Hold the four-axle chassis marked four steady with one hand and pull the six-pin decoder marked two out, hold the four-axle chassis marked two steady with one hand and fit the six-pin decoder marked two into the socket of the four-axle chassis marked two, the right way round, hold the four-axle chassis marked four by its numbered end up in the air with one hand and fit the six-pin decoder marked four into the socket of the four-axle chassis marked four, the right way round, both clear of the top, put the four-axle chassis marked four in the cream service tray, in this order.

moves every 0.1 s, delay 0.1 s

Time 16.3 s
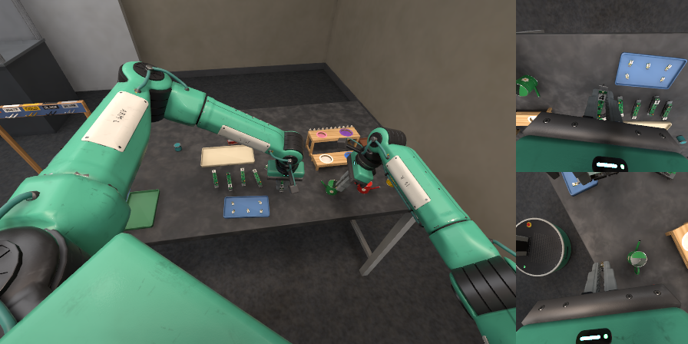C546 R566648375467594506518500598007e598603279 L522656383495597522400496491014e444559364

L525518493507470500500
L525525492506475499500
L523530492505481499500
L516531494503489499500
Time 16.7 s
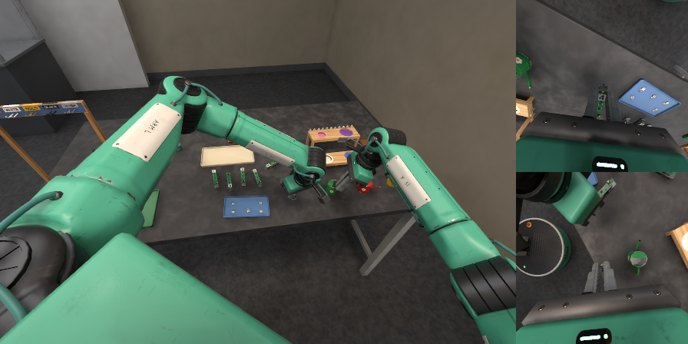C546 R566648375467594506518500598007e598603279 L533667380485595526411499454014e461568363

L509527496
L503515498501500500500
hold
hold
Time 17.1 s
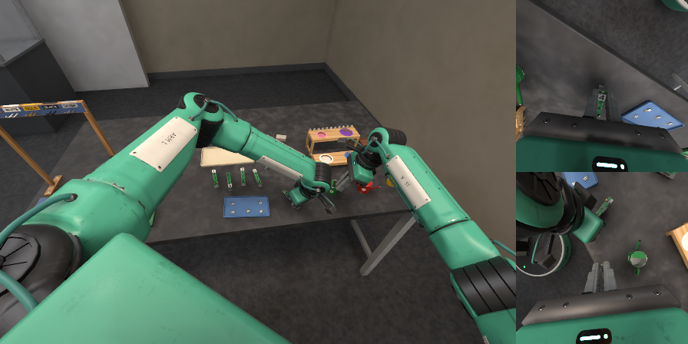C546 R566648375467594506518500598007e598603279 L535675379485595527413500451014e465573362

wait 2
R500499499
L498498500
R500499499
hold
